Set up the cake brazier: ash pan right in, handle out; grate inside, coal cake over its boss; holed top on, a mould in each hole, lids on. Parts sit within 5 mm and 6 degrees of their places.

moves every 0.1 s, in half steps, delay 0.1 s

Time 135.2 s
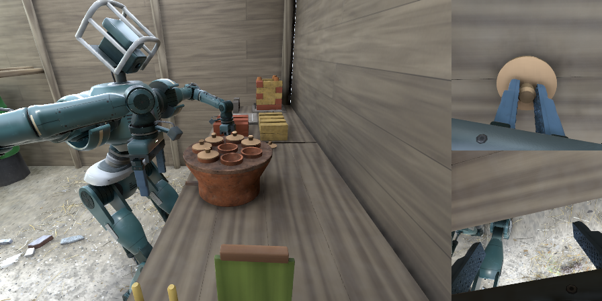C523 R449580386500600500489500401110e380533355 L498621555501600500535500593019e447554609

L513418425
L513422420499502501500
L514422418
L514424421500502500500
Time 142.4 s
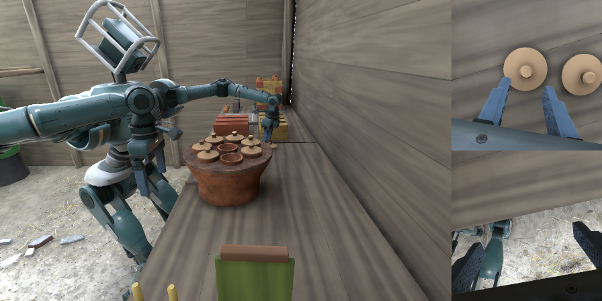C523 R449580385500600500489500401110e380532355 L549613546484598513559499581040e494546576

L490540504
L488552508500498500500
L490552507
L493544504
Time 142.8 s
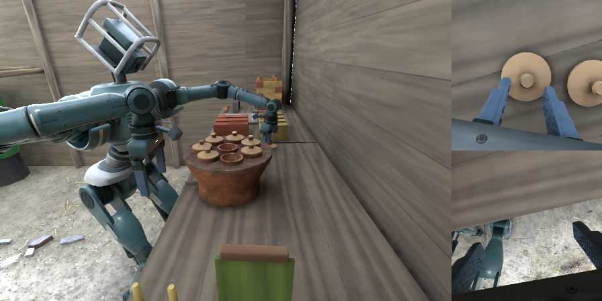C523 R449580386500600500489500401110e380532355 L547622547483598512558500581040e494549576

L494534503500500500460
L497520503
L499508501
hold
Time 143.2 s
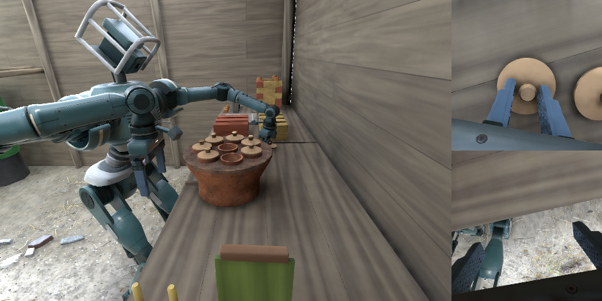C523 R449580385500600500489500401110e380532355 L546628547483598512558500581024e494551577

hold
hold
L500498500
L500488500
L499474499
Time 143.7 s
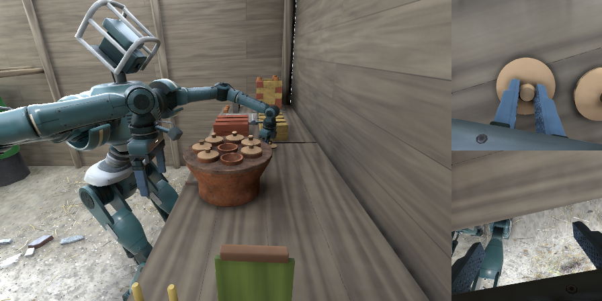C523 R449580385500600500489500401110e380532355 L546628547483598512558500581019e493551577

L493452487
L487432474
L476420457e496470504
L465418442499500501500e500466497
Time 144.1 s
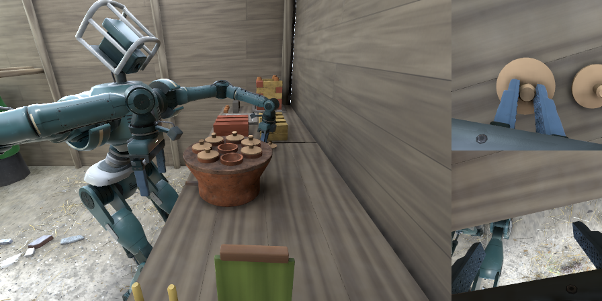C523 R449580385500600500489500401110e380532355 L544616543483598512558500581019e492549578

L459420432
L459422429
L459422426
L459424426
